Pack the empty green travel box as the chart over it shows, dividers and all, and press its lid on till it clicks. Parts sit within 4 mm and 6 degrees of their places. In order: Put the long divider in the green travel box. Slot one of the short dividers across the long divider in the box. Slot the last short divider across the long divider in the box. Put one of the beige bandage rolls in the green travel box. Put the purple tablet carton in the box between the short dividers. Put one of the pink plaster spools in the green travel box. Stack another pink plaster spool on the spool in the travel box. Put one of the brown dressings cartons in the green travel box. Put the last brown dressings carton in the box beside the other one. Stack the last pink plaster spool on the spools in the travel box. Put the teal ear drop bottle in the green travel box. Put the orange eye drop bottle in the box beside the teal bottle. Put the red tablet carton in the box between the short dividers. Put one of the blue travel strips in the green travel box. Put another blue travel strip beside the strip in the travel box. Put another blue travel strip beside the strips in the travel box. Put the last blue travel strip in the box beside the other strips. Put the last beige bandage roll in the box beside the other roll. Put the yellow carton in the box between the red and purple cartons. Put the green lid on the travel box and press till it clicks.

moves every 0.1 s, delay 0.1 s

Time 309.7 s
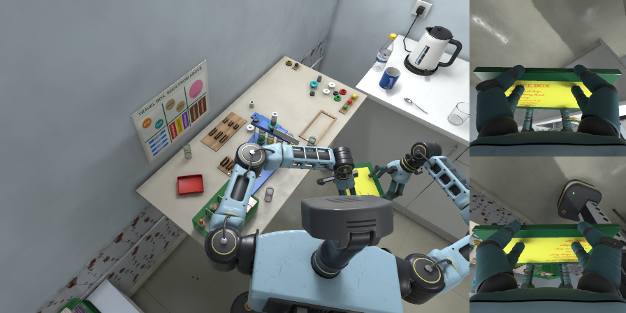C556 R639761387468595496511500401084t520452631i519552631m481548631r481452631e673705314 L604761383532595503491500600072t520546632i519458631m481452632r481549632e509700374

R429485487500511502500 L440484499500508498500
R429486487500511503500 L441485498500509498500
R429487486500511503500 L441485498500509498500
R428488486500512503500e487495524 L440486498499510499500
R427488485500512503500 L440487498499510499500e444497482
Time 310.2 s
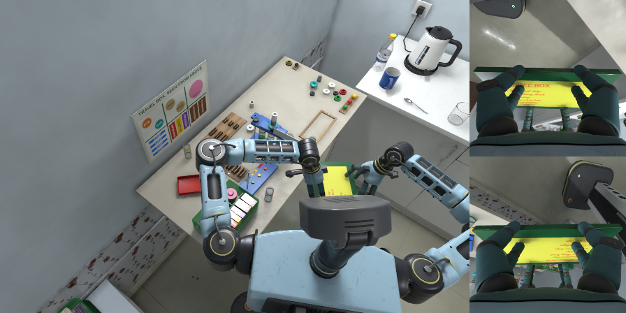C556 R611755383468595501497500400084t520452631i519553631m481548631r481452631e671704318 L576755384533594499505500600072t520546632i519458631m481452632r481549632e481697375

R427489485500513503500 L440489498500510499500
R428489485500513502500 L441489497500510498500
R427491485500513502500 L441490497500511498500
R427492485500513503500 L441492496499511498500
R427494485501514503500 L441494496499511499500
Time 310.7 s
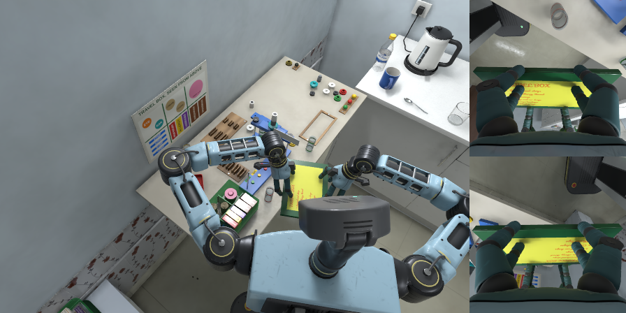C556 R582750377469595506480500402084t520452631i519553631m481549631r481452631e663701331 L547750385533594493522500598072t519546632i519458631m481452632r481549632e457697365

R427496484501514503500 L442496496499512499500
R427497484501515503500 L443498496500512499500
R427499484501515503500 L443501496500512499500
R427501485501515503500 L443503495499512499500e475501465
R427504485501515502500 L444504495499513499500
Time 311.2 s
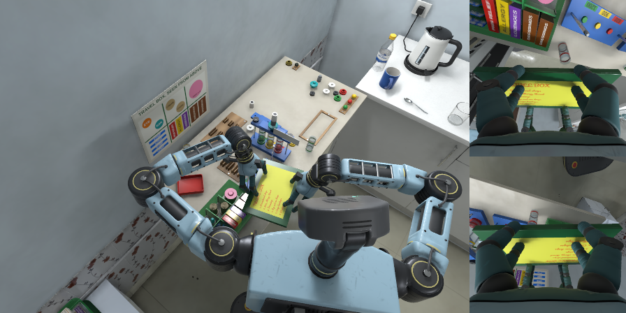C556 R552749371470595512462500408085t520452631i519553631m481549631r481452631e643698348 L520749386531594487540500591072t519546632i519458631m481452632r481549632e439699350

R427507485501516502500 L445507495499513499500
R429513486502516503500 L447514494499513499500
R433520487502515503500 L450522494499512499500
R441531490502513503500 L458533494499510500500
R453540492501511503500 L468541493500508500500
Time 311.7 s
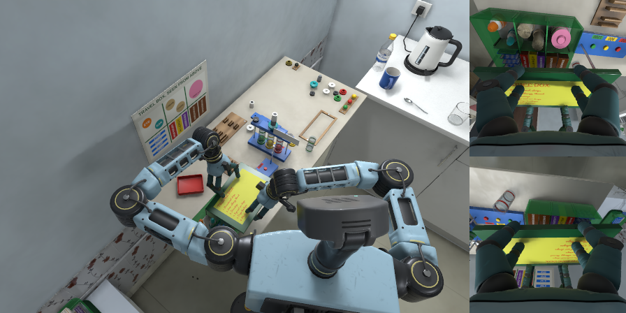C556 R522754365474595518443500418085t520452631i519553631m481549631r481452631e613698356 L493753386528594480559500581072t519546632i519458631m481452632r481549632e431700336

R469541496 L481543494500505500500
R483536499502505503500 L493537494
R492525502 L501526494
R496515502 L504517494
R497507503 L505509494
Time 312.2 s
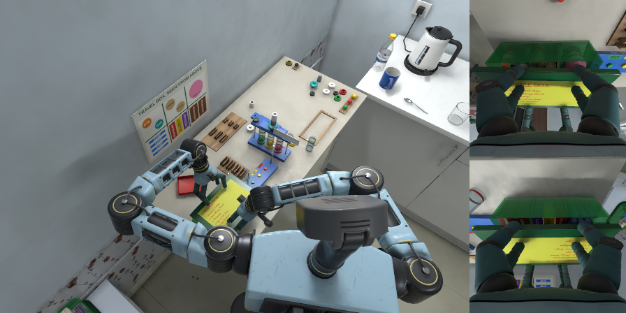C556 R509770363475595521436500423085t520452631i519552631m481549631r481452631e599706355 L483769386525594479565500576073t519546632i519457631m481452632r481549632e430702333

R497503503 L505505495499499499500
hold
R497500504501502501500
R498499504
hold
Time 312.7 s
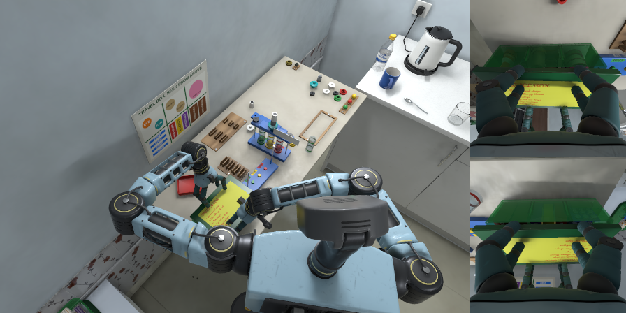C556 R509772363475594521436500423085t520451631i519552631m481549631r481452631e598707355 L482772386525594479565500576073t519546632i519457631m481452632r481549632e430703334

hold
R498499504499501502500 L505501494496498499500
R498500504497499503500 L504503493494497500500
R498503504 L504506493
R498505504 L505507494
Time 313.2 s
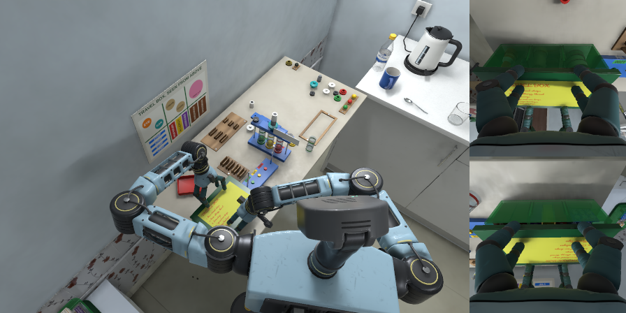C556 R509772363474595517438497422085t520452631i519552631m481549631r481452631e599707355 L482772386525594476564503577073t519546632i519457631m481452632r481549632e430703335

R498504502 L505505493
R498502500 L506502491499499499500
R498502499502502502500 L506502491500499499500
R498503501503502502500 L506502492501499499500
R498504503504502502500 L506503494501499500500
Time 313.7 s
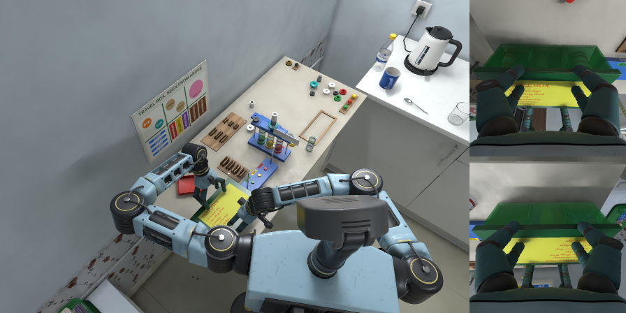C556 R509774362473595517438496421085t520451631i519552631m481549631r481452631e600709355 L482774385524594476564503577073t519546632i519457631m481452632r481549632e430703334

R498503504
L505502495500499499500
hold
hold
hold
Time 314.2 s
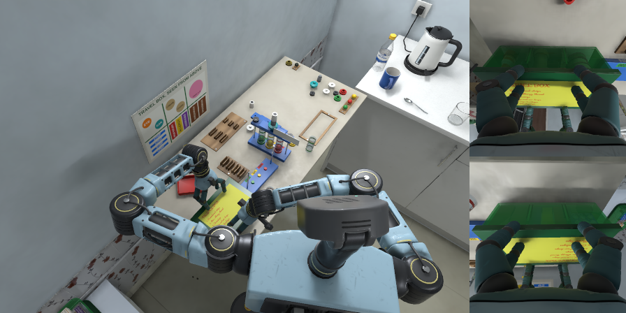C556 R509776362473594519438498421085t520452631i519552631m481549631r481452631e600709355 L482775385524595478564502577073t519546632i519457631m481452632r481549632e430703334

hold
hold
hold
hold
hold
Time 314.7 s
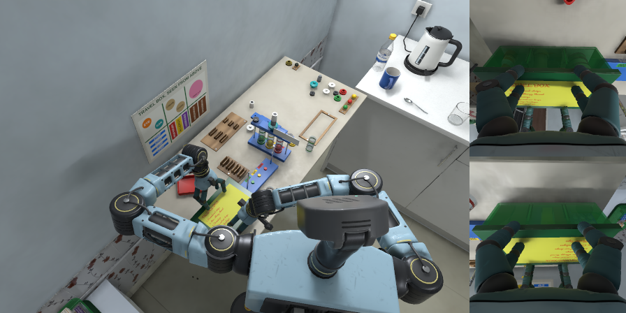C556 R509776362473594519438498421085t520452631i519552631m481549631r481452631e600709355 L482775385524595478564502577073t519546632i519457631m481452632r481549632e430703334

R497500503
R497502503 L506503495
R498505503 L506505495
R498506503 L506507495
R498506503 L505507494
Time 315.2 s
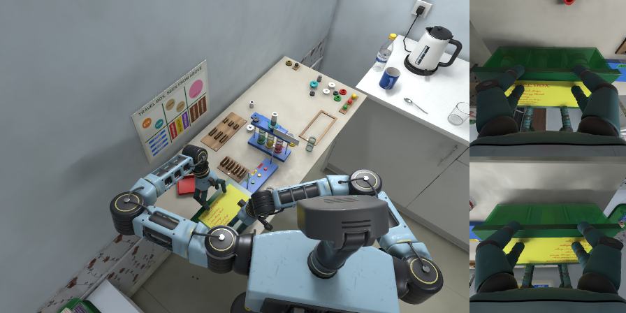C556 R509776362473594519438498421085t520451631i519552631m481549631r481452631e600710355 L482776385524595478564502577073t519546632i519457631m481452632r481549632e430704334

R497508503 L505509494
R497508504 L505509495
R497508504 L505508495
hold
hold
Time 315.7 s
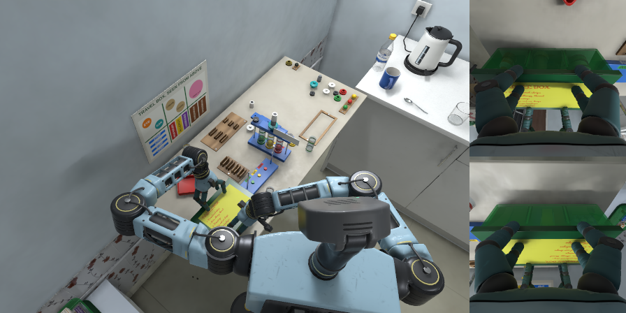C556 R509778362473594520438499421085t520451631i519551631m481549631r481451631e599710355 L482777385524595479564501577076t519547631i519456631m481452632r481549631e430704334

hold
R498504504 L505505495
R498503504 L505503495
R498501504 L505502495
R498500504 L506500495
R498499504 L506499495
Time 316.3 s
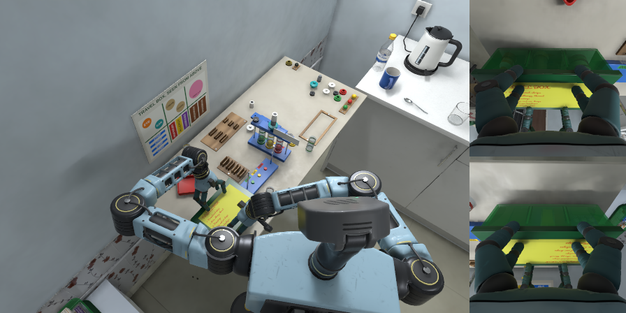C556 R509778362473594520438499421085t520451631i519552631m481549631r481451631e599710355 L482777385524595479564501577076t519548631i519456631m481452632r481549631e430704334

R498498504 L506498495
hold
hold
hold
hold
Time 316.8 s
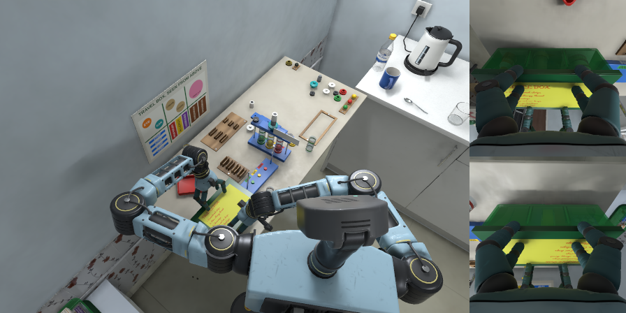C556 R509777362473594520438499421085t520451631i519552631m481549631r481451631e599710355 L482777385524595478564502577076t519548631i519456631m481452632r481549631e430704334

hold
hold
hold
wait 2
R499499502 L504499495
R500498501 L502499497
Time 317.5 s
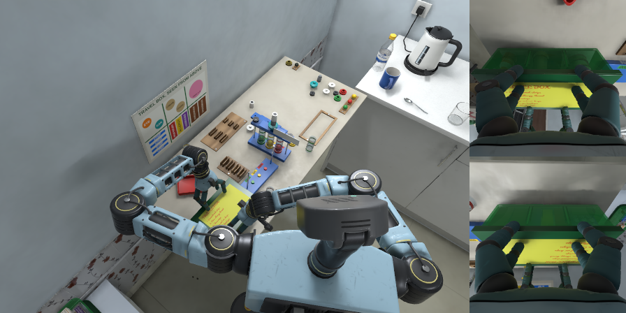C556 R509777362473594519438499421085t520451631i519552631m481549631r481451631e599710355 L482777385524595478564502577076t520548631i519456631m481452632r481549631e430704334

R501498499 L501499498
R503498498 L500498499
R504498498 L499498500
R504498498i500498500 L499497500
R504496497t499499500i500500499m500501500r500499500 L498495501t500501500
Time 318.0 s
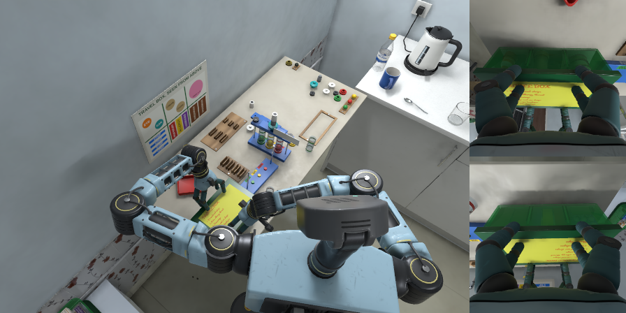C556 R510777362472594520437498422082t519451631i519550632m481549631r481451631e600710355 L482777385525594477563502578080t518548631i519452631m481452632r481549631e430704334

R504492497 L498491501t500502500i500498500m500498500r500501500
R504482497i500501500 L499482500
R505470496500499500500m500501500 L502470499
R509458494500498500500e509478503 L506458497
R512452493500497500500e513475503 L509451496
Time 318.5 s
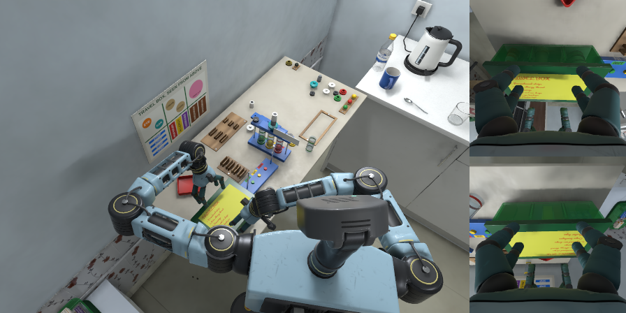C556 R512769361472594520438498422084t518450631i519550631m481549631r481451631e602707355 L481769386525594477563502578083t518550631i519451631m481450632r481550631e430703333

R515452492500497500500 L511452495
R516458492500497500500 L512457495
R516468492500497500500 L511468496
R513477493500497500500 L509478496
R509487495 L506488497
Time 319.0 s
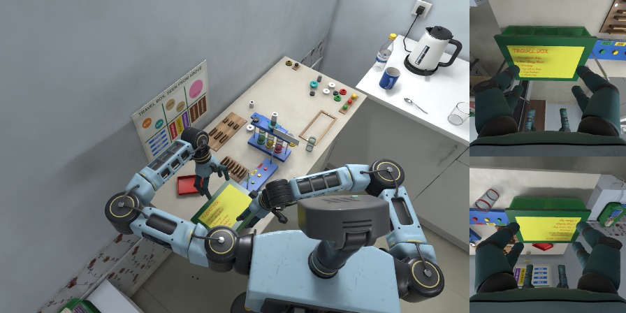C556 R518751358470594519441498419084t518450631i519550631m481550631r481450631e609698356 L485751384525594478563502578084t518550631i519450631m481450632r481550631e429700332

hold
hold
hold
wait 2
R502500499 L502499498
R503500498 L504499498
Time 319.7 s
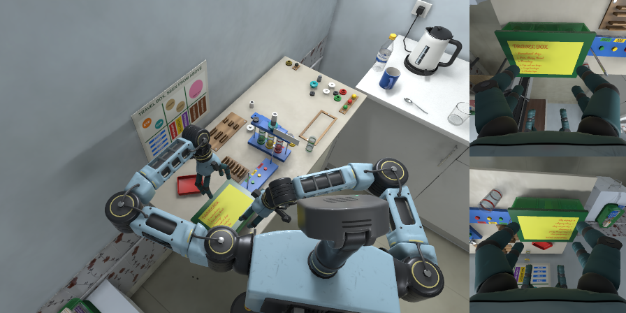C556 R519749357470594519442498419084t518450631i519550631m481550631r481450631e611697356 L486749384525594477563502578084t518550631i519450631m481450632r481550631e430699333

R503500498
hold
hold
R501500499
hold
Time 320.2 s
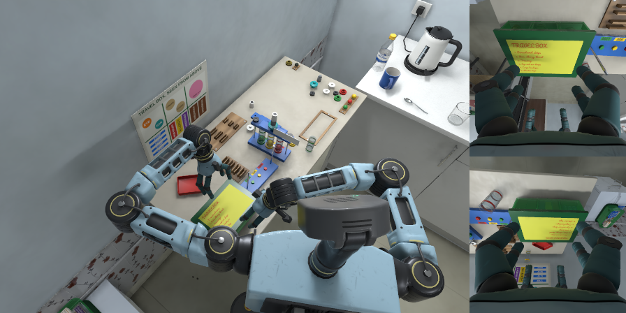C556 R520749357470594518442498419084t518450631i519550631m481550631r481450631e612697356 L487749383525594477563502578084t518550631i519450631m481450632r481550631e430699333

hold
hold
hold
hold
hold
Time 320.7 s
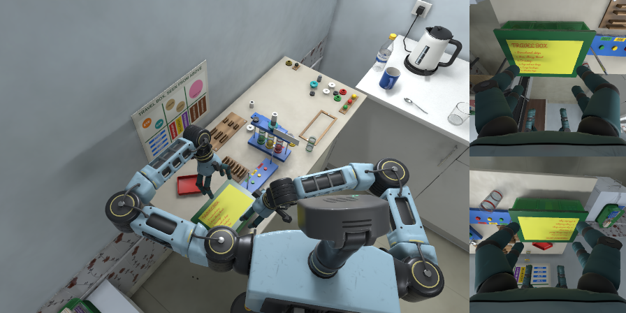C556 R520749357470594518442498419084t518450631i519550631m481550631r481450631e612697356 L487749383525594477563502578084t518550631i519450631m481450632r481550631e430699333

done
